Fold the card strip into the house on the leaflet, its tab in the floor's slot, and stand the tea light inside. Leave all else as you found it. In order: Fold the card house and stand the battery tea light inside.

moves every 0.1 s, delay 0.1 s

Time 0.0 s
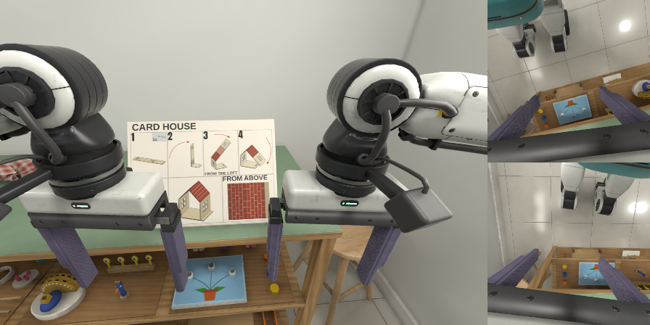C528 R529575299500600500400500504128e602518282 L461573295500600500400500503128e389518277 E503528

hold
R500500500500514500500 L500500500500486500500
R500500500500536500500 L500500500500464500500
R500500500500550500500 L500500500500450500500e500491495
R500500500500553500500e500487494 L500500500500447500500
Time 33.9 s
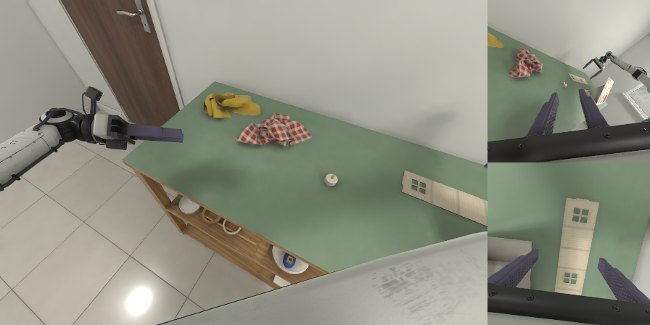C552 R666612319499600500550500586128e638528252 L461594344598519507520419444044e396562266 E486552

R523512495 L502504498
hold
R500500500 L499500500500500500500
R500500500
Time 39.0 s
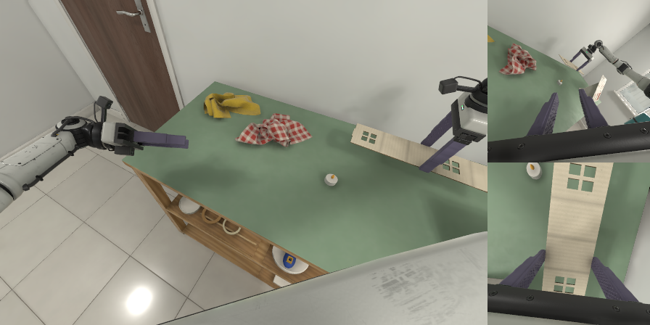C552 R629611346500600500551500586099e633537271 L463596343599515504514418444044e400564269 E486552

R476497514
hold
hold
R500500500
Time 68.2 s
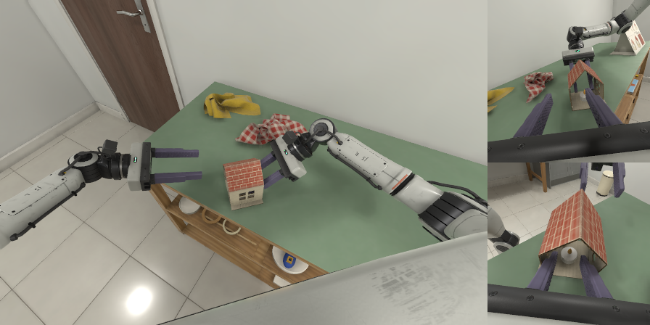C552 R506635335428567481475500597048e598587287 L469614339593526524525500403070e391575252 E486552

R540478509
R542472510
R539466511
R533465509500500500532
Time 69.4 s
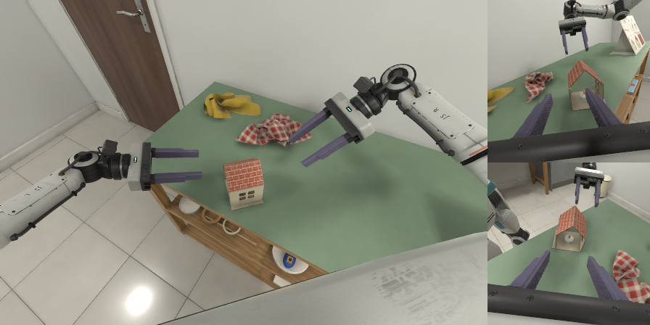C552 R538606343428567482475500597080e614570286 L469614339593526524525500403070e391575252 E486552

hold
hold
hold
hold
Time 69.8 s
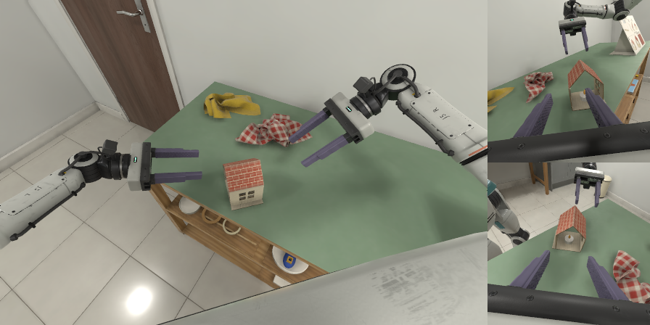C552 R537606343428567482475500597080e614570287 L469614339593526524525500403070e391575252 E486552

hold
hold
hold
hold
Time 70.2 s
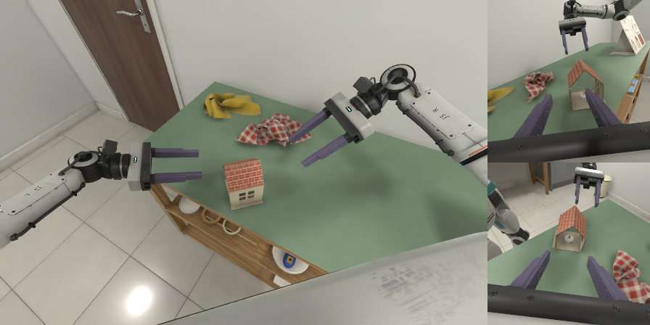C552 R537606343428567482475500597080e614570287 L469614339593526524525500403070e391575252 E486552

done
